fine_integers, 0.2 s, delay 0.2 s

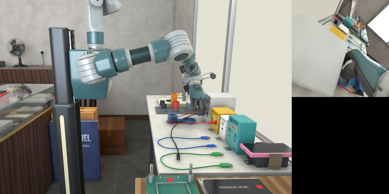R 551 7 53, 5 0 -100, -3 -100 0, 5, tips 16 37 124, 24 57 125, 8 57 125, -10 43 56, -22 42 51. Base. Camera 233 -970 358, 5 97 -22, 100 -5 1
55130,700,5315,-31386,469,-741,521,1617,3663,12421,2422,5699,12540,824,5668,12500,-1009,4290,5591,-2188,4173,5111,0,0,0

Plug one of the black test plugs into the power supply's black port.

55911,694,5336,-31385,465,-758,0,1927,6080,11412,2149,4441,12038,580,4401,11823,-1033,4228,5606,-2149,4177,5124,-3,10,3
